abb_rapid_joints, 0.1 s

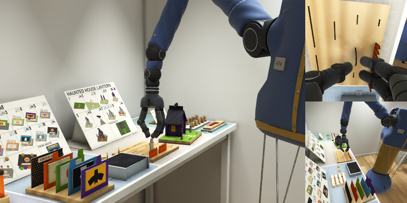R joints -4 127 -55 126 -15 10 -15, 340 -670 79, 10 15 -98, -60 80 7, 12, tips 0 -18 176, 15 16 178, -15 17 178. Torso joints 714. Base. Camera 1143 1126 551, -41 -90 -17, -91 41 0
MoveAbsJ [-4.1,127.4,-54.7,126.5,-15.2,10.4,-15.0], vmax, fine, tool0;
g_MoveTo 12.4;
Set_thumb [0.0,-18.4,176.3];
Set_index [15.2,16.5,177.7];
Set_middle [-15.2,16.6,178.1];
Set_torso [714.3];
Set_base [0.0,0.0,0.0];

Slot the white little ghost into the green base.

MoveAbsJ [-5.1,125.1,-54.4,125.7,-15.4,8.9,-15.6], vmax, fine, tool0;
g_MoveTo 11.8;
Set_index [15.2,16.2,177.6];
Set_middle [-15.2,16.7,178.0];
Set_base [-0.1,0.1,0.0];
